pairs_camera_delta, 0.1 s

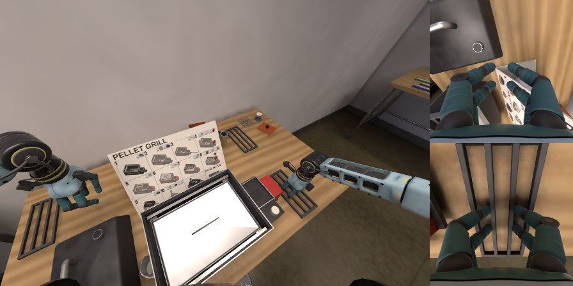R 352 220 683, 0 68 73, 87 -36 33, 34, tips 19 -24 131, 19 27 131, -19 27 131, -19 -24 131. L -389 167 458, 0 68 73, -25 -71 66, 19, tips 19 18 131, 19 -17 131, -19 -18 131, -19 18 131. Base. Head 0 47. Camera 665, 0 -68 -73

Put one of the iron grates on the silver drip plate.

R: position x=+0 y=-1 z=-1 grip=-16 thumb thumb_x=+0 thumb_y=+21 thumb_z=-8 index index_x=+0 index_y=-33 index_z=-14 middle middle_x=+0 middle_y=-33 middle_z=-14 ring ring_x=+0 ring_y=+31 ring_z=-14 | L: position x=+0 y=+0 z=+0 grip=+1 thumb thumb_x=+0 thumb_y=+1 thumb_z=+0 index index_x=+0 index_y=+0 index_z=+1 middle middle_x=+0 middle_y=+0 middle_z=+0 ring ring_x=+0 ring_y=+1 ring_z=+0 | base forward=+0 left=+0 turn_left=+0.0
